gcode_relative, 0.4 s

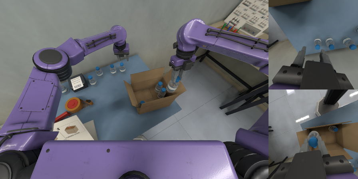R 424 -219 337, -24 -7 -97, -30 95 0, 30. L 671 76 235, 18 -4 -98, 1 100 -4, 49. Base. Head 0 60. Camera 117 -1 757, 50 0 -87, 0 -100 0

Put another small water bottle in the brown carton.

T1 G91 G1 X1.3 Y-1.5 Z-67.6 A0.0 B-0.1 C0.0 S17.8
T2 G91 G1 X42.9 Y19.5 Z-50.4 A0.9 B-9.3 C-5.5 S48.9
